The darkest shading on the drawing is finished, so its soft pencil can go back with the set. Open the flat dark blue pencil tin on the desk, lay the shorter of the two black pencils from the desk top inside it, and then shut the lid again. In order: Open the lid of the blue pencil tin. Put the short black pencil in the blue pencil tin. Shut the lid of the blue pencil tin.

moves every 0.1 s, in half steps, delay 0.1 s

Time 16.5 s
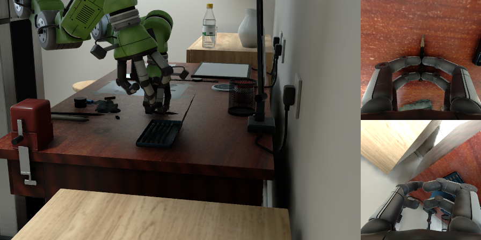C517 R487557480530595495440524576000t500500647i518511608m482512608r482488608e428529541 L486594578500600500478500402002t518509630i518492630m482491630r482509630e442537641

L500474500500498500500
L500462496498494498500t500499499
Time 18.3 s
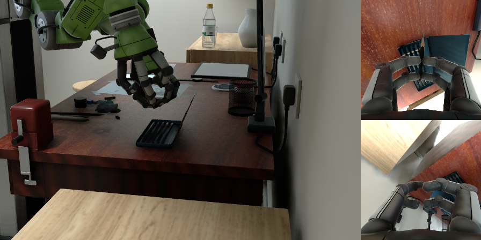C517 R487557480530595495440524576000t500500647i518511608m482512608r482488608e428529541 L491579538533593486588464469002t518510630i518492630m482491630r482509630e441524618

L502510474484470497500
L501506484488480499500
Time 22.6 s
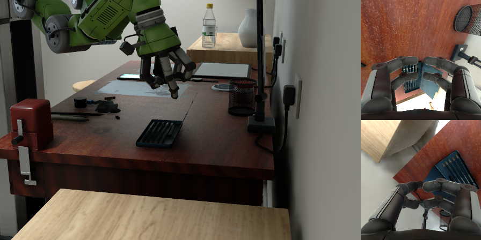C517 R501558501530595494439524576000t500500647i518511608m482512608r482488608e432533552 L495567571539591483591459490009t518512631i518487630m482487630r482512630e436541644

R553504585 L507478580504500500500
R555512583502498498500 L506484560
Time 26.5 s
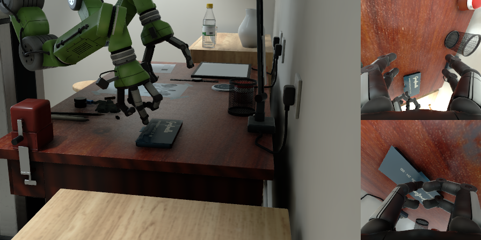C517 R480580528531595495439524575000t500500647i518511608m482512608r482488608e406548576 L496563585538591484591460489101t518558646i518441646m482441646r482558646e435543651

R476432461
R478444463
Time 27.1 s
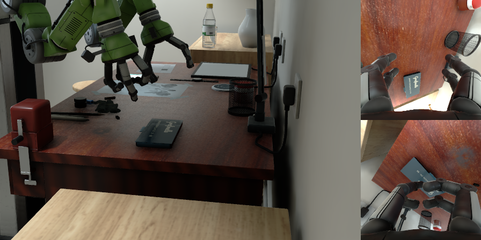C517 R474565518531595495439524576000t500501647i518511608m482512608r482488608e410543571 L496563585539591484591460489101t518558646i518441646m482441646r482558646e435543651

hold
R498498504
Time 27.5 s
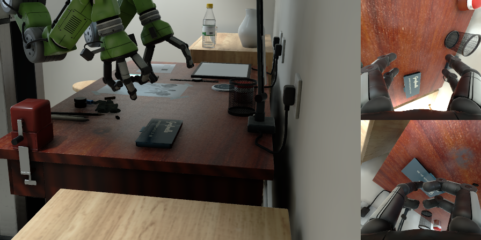C517 R474565518531595495439524576000t500501647i518511608m482512608r482488608e409543571 L496563585539591484591460489101t518558646i518441646m482441646r482558646e435543651

hold
hold
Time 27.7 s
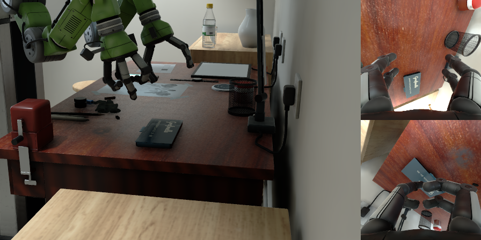C517 R474565518531595495439524576000t500501647i518511608m482512608r482488608e409543571 L496563585539591484591460489101t518558646i518441646m482441646r482558646e435543651

hold
hold
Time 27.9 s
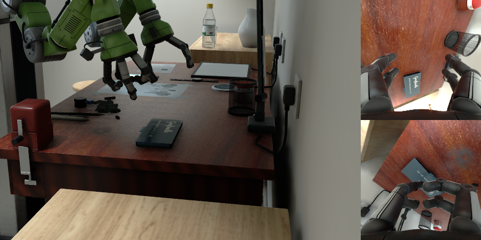C517 R474565518531595495439524576000t500501647i518511608m482512608r482488608e409543571 L496563585539591484591460489101t518558646i518441646m482441646r482558646e435543651

hold
hold
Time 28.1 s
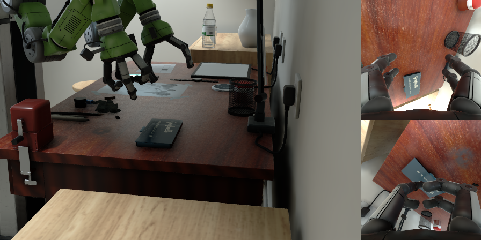C517 R474565518531595495439524576000t500501647i518511608m482512608r482488608e409543571 L496563585539591484591460489101t518558646i518441646m482441646r482558646e435543651

done
